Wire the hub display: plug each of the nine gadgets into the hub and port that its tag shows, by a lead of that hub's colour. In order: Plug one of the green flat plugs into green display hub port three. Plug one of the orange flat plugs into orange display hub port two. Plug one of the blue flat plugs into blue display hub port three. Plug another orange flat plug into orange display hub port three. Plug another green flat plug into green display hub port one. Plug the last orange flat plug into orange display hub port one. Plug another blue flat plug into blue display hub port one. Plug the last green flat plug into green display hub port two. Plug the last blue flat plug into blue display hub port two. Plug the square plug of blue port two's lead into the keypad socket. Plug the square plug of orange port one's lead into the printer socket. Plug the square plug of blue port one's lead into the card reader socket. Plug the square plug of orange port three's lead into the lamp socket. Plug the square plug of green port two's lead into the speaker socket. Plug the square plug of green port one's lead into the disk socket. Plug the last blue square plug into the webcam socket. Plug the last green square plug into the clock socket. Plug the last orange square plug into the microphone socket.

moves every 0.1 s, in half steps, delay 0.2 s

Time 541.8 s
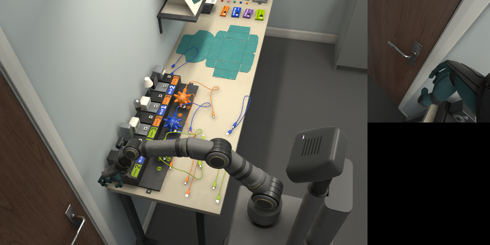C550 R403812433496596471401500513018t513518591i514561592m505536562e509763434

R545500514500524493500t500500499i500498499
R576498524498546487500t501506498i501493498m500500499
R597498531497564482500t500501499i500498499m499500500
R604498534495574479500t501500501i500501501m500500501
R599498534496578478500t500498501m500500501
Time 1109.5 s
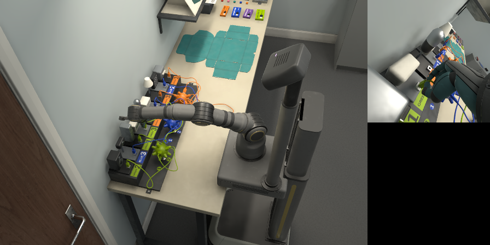C550 R426839535495600496530505595000t514533590i515549592m505537557e496772489

R499514498505500494500i506476481m500500498
R500518500
R500522500
R500526500
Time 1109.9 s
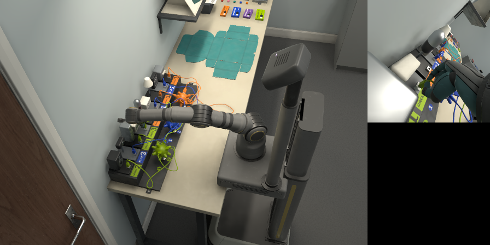C550 R426839534499600500530501595000t514533590i515549592m505537554e495775489

R500530500
R500532500
R498526501
R498528501
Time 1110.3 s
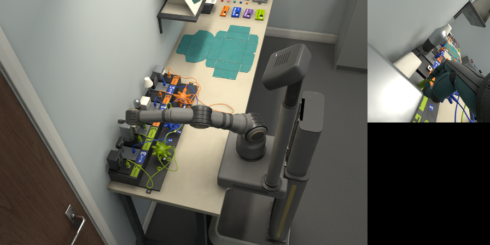C550 R426841534499600500530500595000t514533590i515549592m505537553e494776488

R498530501
hold
R497528502
hold
R496528501
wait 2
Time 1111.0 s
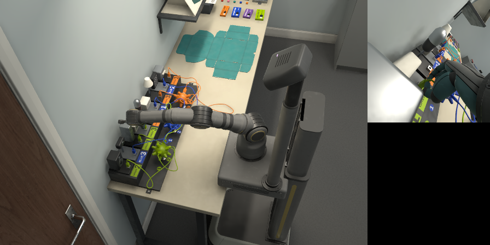C550 R426841534499600501530500595000t514533590i515549591m505537553e494776488

hold
R498516501
R500506503t505524482i506477482m500501499
R500504503t503517489i504483489m500500501
Rt501500498i501498497m500500505
Rt500488500i499509500m500498507
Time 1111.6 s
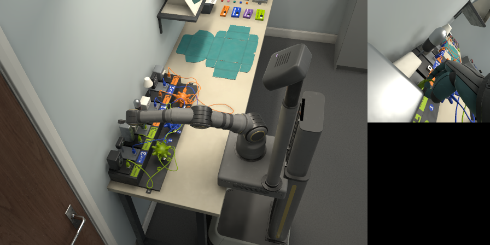C550 R426841534499600500530500595000t514533590i515549591m505537553e494776488

Rt500486501i499512500m500499507
Rt500485502i498512501m500501507
Rt500493501i499505501m500501506
Rt500499500m500502505
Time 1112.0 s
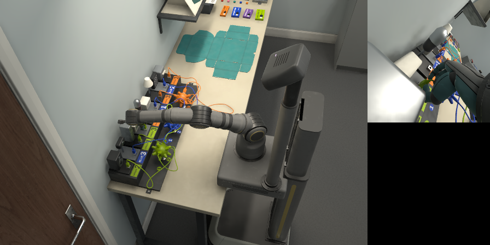C550 R426841534500600500530500595012t514522590i515557591m505536559e494776488

R501498502i500499500
R501480502i500499500
R500452503
R500412503m499500501
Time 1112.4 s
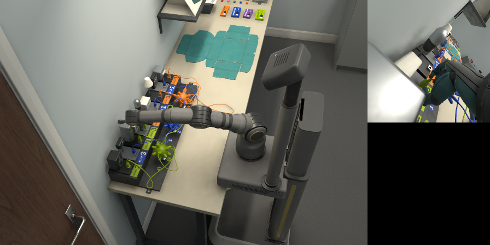C550 R426841534500600500530500595017t514519591i514560592m506537564e494776488

R500374503m499499499
R501350502m500499498
R502344503
R502364503
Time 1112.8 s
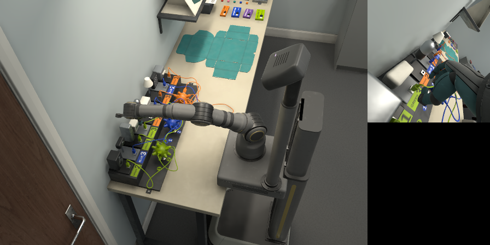C550 R426827534500600500530500595016t514519590i514559592m505537564e496773489

R501394502m500500499
R503434500
hold
hold
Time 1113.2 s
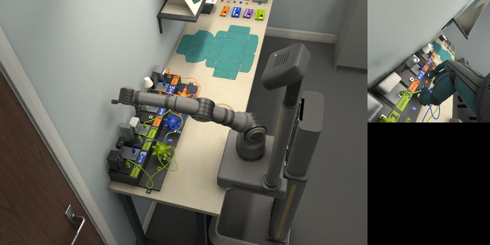C550 R426807535500600500530500595016t514519590i514559592m505537563e497770493

R501496502
hold
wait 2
Rt500498503i499503504
Rt500491510i498512511
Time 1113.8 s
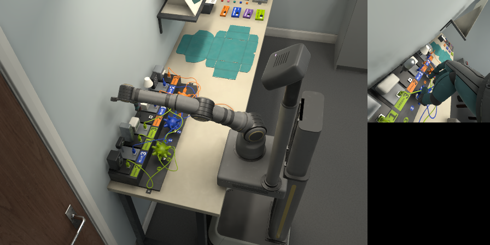C550 R426804534500600500530500595016t514519590i514559592m505537562e497771494

Rt501479513i499523512
Rt501474509i500522507
Rt499481503i501516501
Rt498490500
Rt498495499
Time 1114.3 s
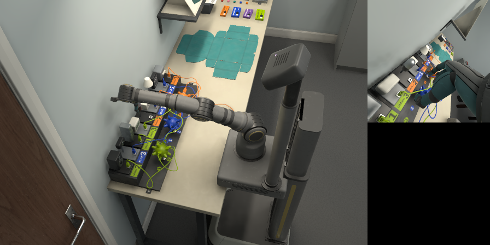C550 R426804534500600500530500595046t515500604i512582605m505537562e497771494

hold
hold
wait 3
R524484502495498496500t500511502i500490502
R551470510486496491500t500516502i500484502
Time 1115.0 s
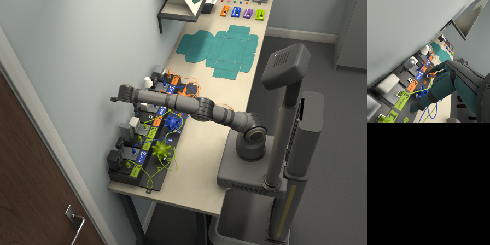C550 R426804534500600500530500595061t513489603i513589604m505537562e497771494

R590474539468488479500t500515501i500485501
R616490571445482468500t500511500i500489500
R628504595425474465500t500510500i500490500
R630510604413470469500t500512500i500489500
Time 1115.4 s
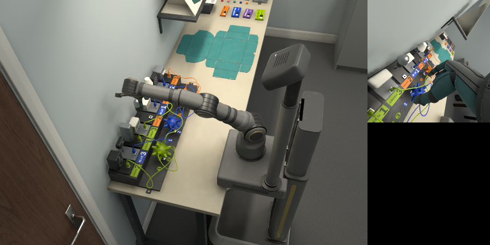C550 R435801537506599490527508596038t513504605i513573606m505537562e501766494

R626508601405468482500t500511500i500489500
R625508600402468495500t500509500i500494500
R623506598402470512500t500503499i500493499
R624506595405474529500t501517495i502480494m500500498
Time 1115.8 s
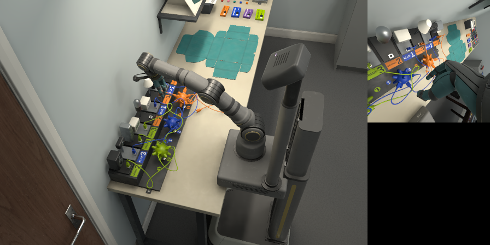C550 R455802551525583450517547587019t513517605i513560606m505537562e507760507

R623504594411480547500t500503499i500495499m501500500
R623504591420486563500t499498501i499505501m500500501
R625504590433492578500t499493502m500500501
R626506589446500589500
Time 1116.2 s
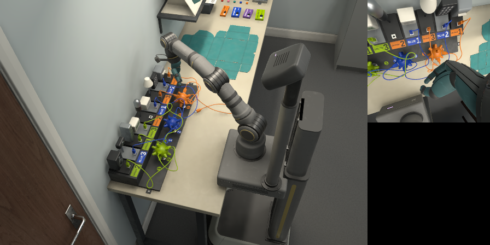C550 R474802564524552418496585553004t513526603i513549603m506537562e513762525

R628508588466510596500
R627516586484520601500i500501500
R621538578505530598500
R609566569521538594500
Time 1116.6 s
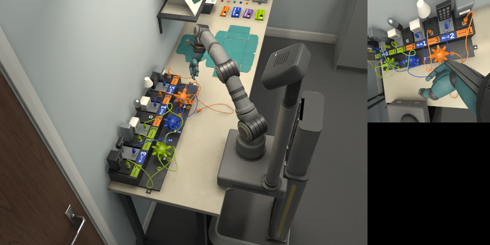C550 R493803578504534406454584528014t512521604i512557605m505537562e526763539

R593596556538544583500e567488508
R575618542549550571500
R558634529557554555500
R543642518561554540500
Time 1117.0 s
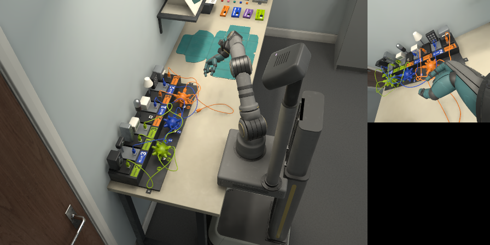C550 R509813589468536413427549547014t512520604i513558605m505537562e540762543

R522646504559552524500
R499646488554548513500
R471638474540536503500
R451624464524524500500
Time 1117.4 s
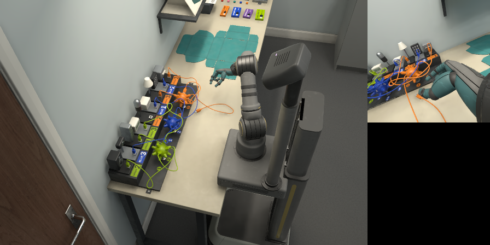C550 R514835592436548440438512577014t512520604i512558605m505537562e546761543

R446600463513512498500
R452574468
R466548477
R478528486
